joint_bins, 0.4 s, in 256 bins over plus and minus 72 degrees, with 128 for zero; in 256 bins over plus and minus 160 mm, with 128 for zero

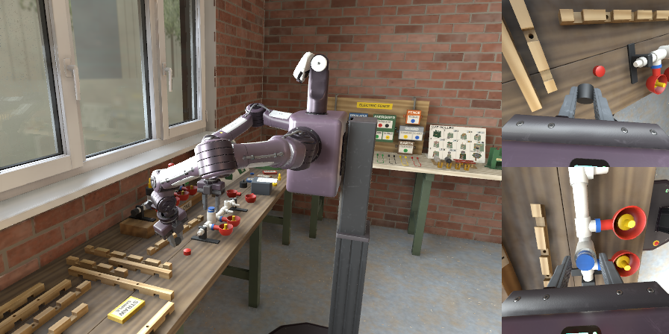R joints 99 14 -114 88 -68 9 74, 487 -35 112, 0 0 -100, -100 -1 0, 45. L joints 102 62 -125 98 -47 20 -71, 487 259 98, 6 -42 -91, -33 -86 38, 25. Torso joints 739. Base. Camera -122 1257 692, 31 -91 -27, -95 -32 2

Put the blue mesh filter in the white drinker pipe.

132 131 130 131 125 130 128 105 128 128 129 130 132 131 117 0 128 128 128 128
